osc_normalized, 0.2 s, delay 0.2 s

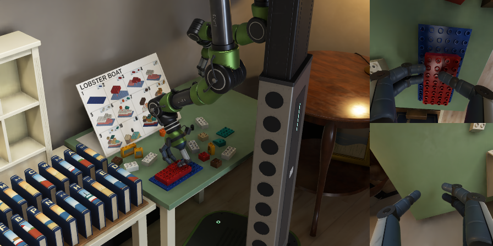R 309 -365 876, 0 0 -100, 54 84 0, 42, tips 0 -30 146, 12 29 147, -12 29 147. L 211 190 768, 0 -1 -100, -95 31 0, 23, tips 0 20 129, 12 -18 130, -12 -21 131. Base. Camera -534 1718 1967, 36 -78 -51, -91 -42 1

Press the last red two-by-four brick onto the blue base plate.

[0.000, 0.000, 0.000, 0.000, 0.000, 0.000, 0.33, 0.000, 0.000, 0.000, 0.000, 0.000, 0.000, 0.000, 0.000, 0.000, 0.005, -0.004, 0.031, 0.000, 0.000, 0.000, 0.53, 0.000, 0.018, 0.005, 0.000, -0.012, 0.001, 0.000, -0.012, 0.000, 0.000, 0.000, 0.000]
